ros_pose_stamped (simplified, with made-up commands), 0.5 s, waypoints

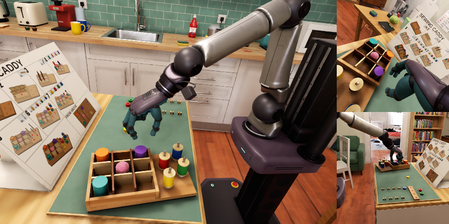R 543 161 951, -1 0 -100, 99 15 -1, 38, tips 15 20 124, 24 73 126, 7 73 125, -10 41 66, -21 39 59. Base. Camera 551 626 1310, -13 -84 -52, -99 10 10
pose: {position: {x: 0.5430, y: 0.1613, z: 0.9505}, orientation: {x: -0.653, y: -0.757, z: 0.001, w: 0.003}}
gripper: {position: 0.0381}
thumb: {thumb_x: 0.0154, thumb_y: 0.0202, thumb_z: 0.1244}
index: {index_x: 0.0239, index_y: 0.0731, index_z: 0.1257}
middle: {middle_x: 0.0067, middle_y: 0.0734, middle_z: 0.1249}
ring: {ring_x: -0.0098, ring_y: 0.0407, ring_z: 0.0664}
little: {little_x: -0.0210, little_y: 0.0395, little_z: 0.0595}
base: {forward: 0.0000, left: 0.0000, turn_left: 0.000}

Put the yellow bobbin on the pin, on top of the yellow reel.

pose: {position: {x: 0.6039, y: 0.0357, z: 0.8990}, orientation: {x: -0.648, y: -0.761, z: 0.000, w: 0.002}}
gripper: {position: 0.0383}
thumb: {thumb_x: 0.0153, thumb_y: 0.0218, thumb_z: 0.1244}
index: {index_x: 0.0239, index_y: 0.0716, index_z: 0.1257}
ring: {ring_x: -0.0099, ring_y: 0.0406, ring_z: 0.0658}
little: {little_x: -0.0212, little_y: 0.0395, little_z: 0.0592}
base: {forward: 0.0000, left: 0.0001, turn_left: 0.000}
